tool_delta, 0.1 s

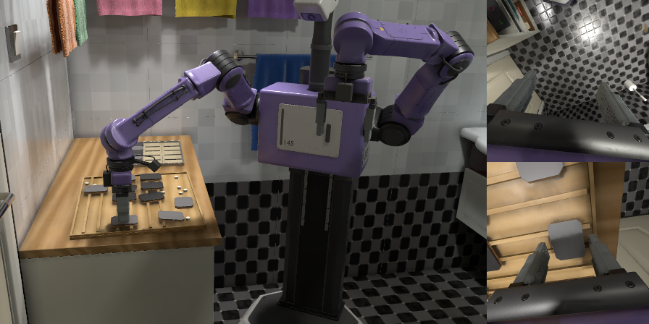R -303 550 1165, -1 100 0, 22 0 -98, 62. L 229 279 1028, 0 100 0, 92 0 -39, 94. Base. Camera 597, 1 33 95, 100 -3 0

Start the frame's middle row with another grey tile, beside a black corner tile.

R500500505500500499500 L500500500 B500500500
